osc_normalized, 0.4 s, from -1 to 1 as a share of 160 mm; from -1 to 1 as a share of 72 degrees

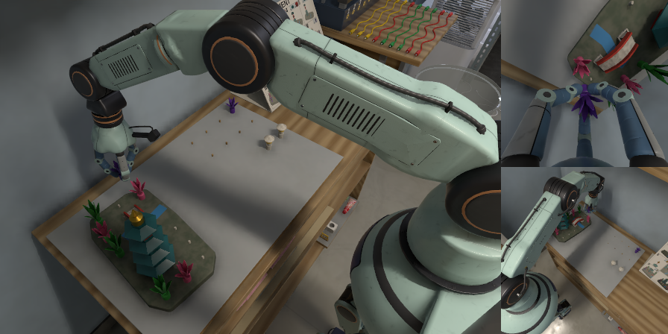R 650 194 892, -3 13 -99, -14 98 14, 11, tips 0 -12 146, 12 7 146, -13 8 146. Base. Camera 77 422 1516, 41 -52 -75, -79 -61 0

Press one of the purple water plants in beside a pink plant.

[0.032, 0.238, -0.341, 0.000, 0.000, 0.000, 1.00, 0.000, 0.000, 0.000, 0.000, 0.000, 0.000, 0.000, 0.000, 0.000, 0.000, 0.000, 0.000]
